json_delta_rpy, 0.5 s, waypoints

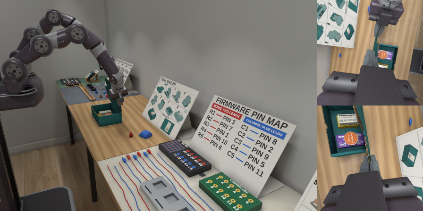R 547 -147 952, 21 50 -84, 97 0 24, 6. L 541 -51 1087, 23 -46 -86, -97 0 -26, 0. Base. Camera 167 -1397 1396, 43 84 -34, 89 -45 1

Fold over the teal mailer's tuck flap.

{"right": {"position": {"x": 0.6, "y": -0.3, "z": -0.9}, "rotation": {"roll": -0.4, "pitch": -0.5, "yaw": 0.0}, "grip": 0.00}, "left": {"position": {"x": -10.6, "y": -0.7, "z": -26.1}, "rotation": {"roll": -0.1, "pitch": 0.0, "yaw": 0.1}}, "base": {"forward": 0.0, "left": 0.1, "turn_left": 0.0}}
